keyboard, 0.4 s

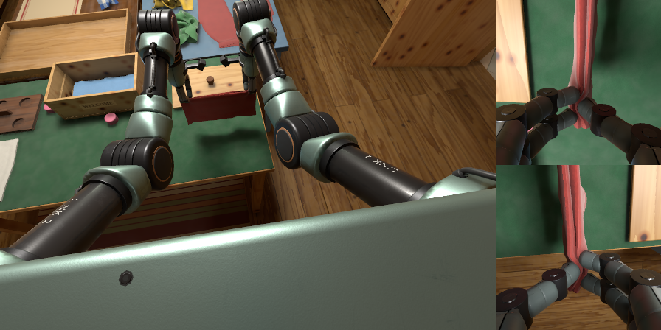R 1 572 529, -1 100 3, -15 -4 99, 0, tips 0 -8 146, 12 9 147, -12 9 147. L -201 573 497, -1 100 4, 14 4 -99, 0, tips 0 8 145, 12 -7 146, -12 -8 146. Base. Camera 767, -1 91 41, 100 1 0

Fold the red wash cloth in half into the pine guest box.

R> a2 r39 w15 i1 L> a2 r39 w15 i2
